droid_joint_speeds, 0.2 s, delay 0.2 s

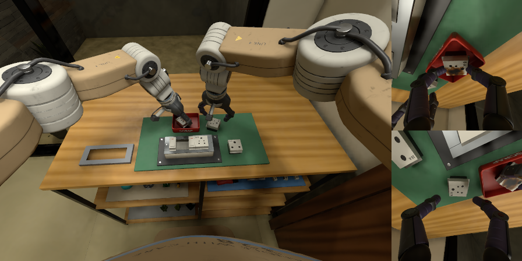R joints 97 -8 -113 52 -73 4 86, 520 -101 920, 24 -11 -97, 41 91 0, 64, tips 0 -41 146, 0 40 146. L joints 86 -4 -98 44 -59 3 0, 542 24 887, 23 -28 -93, 75 66 -1, 37, tips 0 26 145, 0 -28 146. Torso joints 523. Base. Camera 96 -4 1385, 61 -3 -79, -5 -100 0

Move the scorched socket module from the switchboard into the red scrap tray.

[-0.13, -0.04, -0.06, -0.10, 0.10, -0.05, -0.03, 0.49, 0.000, 0.000, 0.000, 0.000, 0.000, 0.000, 0.05, 0.05, 0.04, 0.11, -0.05, -0.03, 0.05, 0.63, 0.000, 0.029, 0.002, 0.000, -0.023, 0.003, 0.000, 0.000, 0.000, 0.00]
